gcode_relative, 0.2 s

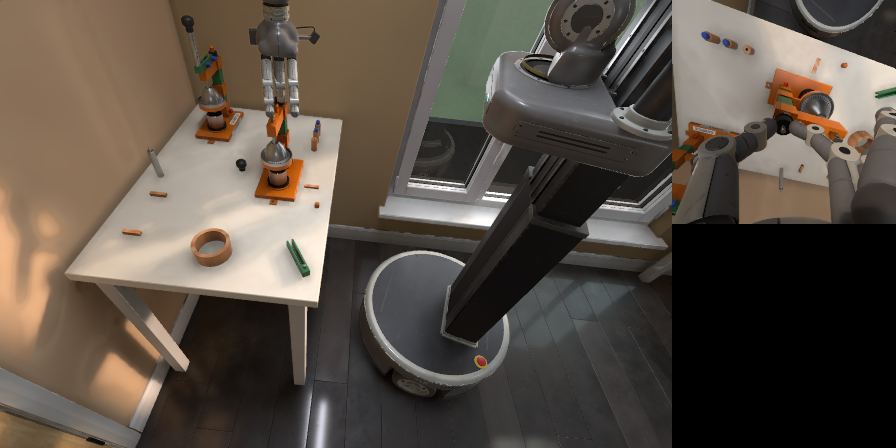R 663 23 1021, 0 0 -100, -50 87 0, 15, tips 0 -21 175, 30 119 162, 0 17 176, -30 121 161. Base. Camera 254 767 1426, 18 -65 -74, -93 -35 8

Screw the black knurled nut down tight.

G91 G1 X-0.4 Y0.2 Z0.2 A0.1 B0.1 C-18.7 S0.0
M100 (index) 0.0 -1.3 1.8
M100 (ring) 0.0 -1.4 0.3
